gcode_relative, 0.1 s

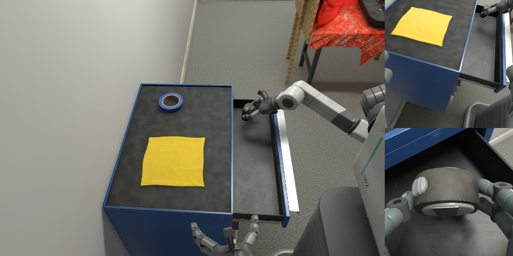R 360 -596 936, 63 -37 -68, -50 -87 0, 64, tips 0 -44 145, 12 36 146, -12 38 146. L 468 95 1227, 17 -85 -50, -97 -23 6, 126, tips 0 75 145, 12 -74 147, -12 -74 147. Camera 480 412 1935, 10 -66 -74, -99 -9 -5

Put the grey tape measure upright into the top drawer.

T1 G91 G1 X-0.2 Y0.2 Z-10.6 A0.0 B0.0 C0.0 S48.9
